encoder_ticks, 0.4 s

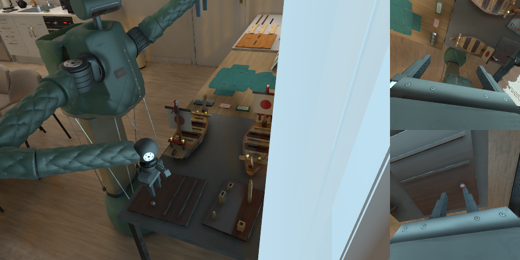R joints 83 83 -100 127 -101 77 -135, 546 -456 94, -1 0 -100, 0 -100 0, 37. L joints 130 52 -88 119 -51 106 -99, 522 195 623, 0 0 -100, 14 -99 0, 110. Torso joints 691. Camera 1042 -1044 907, -36 73 -58, 92 39 -8
2995,2990,913,3491,903,2927,512,37,3527,2635,1047,3399,1465,3252,923,110,691

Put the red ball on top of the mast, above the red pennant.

2971,3012,903,3483,884,2898,471,37,3527,2635,1047,3399,1464,3252,922,110,691
